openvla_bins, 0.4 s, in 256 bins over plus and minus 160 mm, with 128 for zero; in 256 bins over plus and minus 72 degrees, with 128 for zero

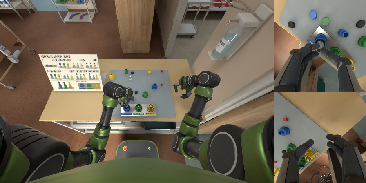R 287 11 736, 0 50 87, 70 62 -35, 34, tips 0 -26 145, 12 25 147, -12 25 146. L -76 79 752, -7 54 84, 80 -47 36, 4, tips 0 11 145, 12 -10 146, -12 -10 146. Base. Head 0 60. Camera 1632, 0 -50 -87

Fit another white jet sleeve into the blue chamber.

128 128 128 128 128 128 69 128 128 128 128 128 128 128 128 128 127 132 135 128 128 128 0 128 128 128 128 128 128 128 128 128 128 128 128 128 128
